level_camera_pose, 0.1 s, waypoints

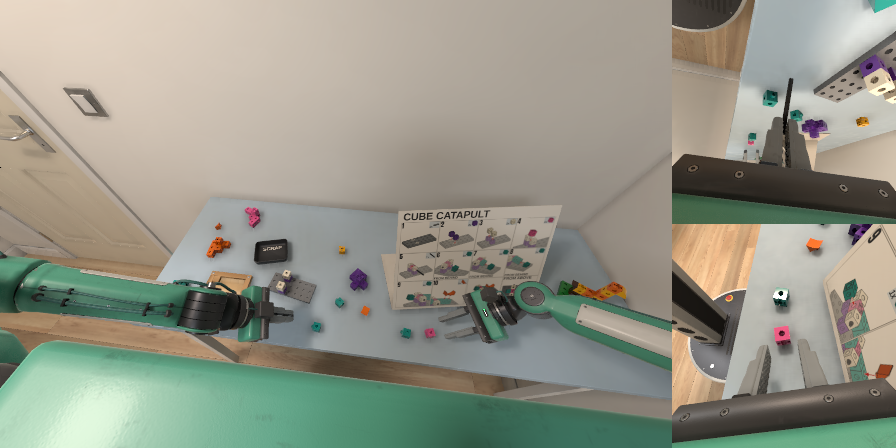R 291 661 199, -71 70 -6, -10 -1 100, 32. L -123 618 213, 63 75 20, -12 -16 98, 4. Base. Head 6 50. Camera 1487, 0 77 64, 100 0 0
R573665300429570494490499600032 L469655303563575520488484598004 B500500500 E500500

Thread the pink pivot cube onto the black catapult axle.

R573665300430571493491500600032 L467655303563574522500472596000
